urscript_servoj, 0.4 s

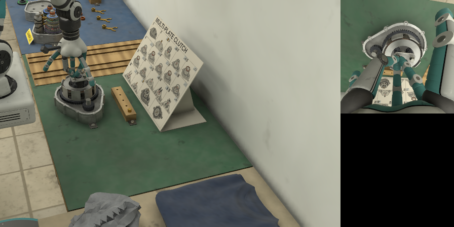R joints -39 14 134 0 32 -3, 350 235 951, 0 0 -100, 74 67 0, 0, tips 0 -7 145, 102 -33 138, 7 4 150, -5 6 149, -101 -33 138. Torso joints 724. Base. Camera 62 -1268 1859, 34 74 -58, 92 -38 6
servoj([-0.6802, 0.2428, 2.3374, -0.0037, 0.5569, -0.0483])
rq_move(255)
set_thumb([0.000, -0.007, 0.145])
set_index([0.102, -0.033, 0.138])
set_middle([0.007, 0.004, 0.150])
set_ring([-0.005, 0.006, 0.149])
set_little([-0.101, -0.033, 0.138])
set_torso([0.724])
set_base([0.000, 0.000, 0.0000])

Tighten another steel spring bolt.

servoj([-0.6779, 0.2435, 2.3350, 0.0036, 0.5601, -0.9046])
set_thumb([0.000, -0.006, 0.144])
set_middle([0.002, 0.003, 0.148])
set_ring([-0.003, 0.004, 0.147])
set_base([0.000, 0.000, -0.0001])
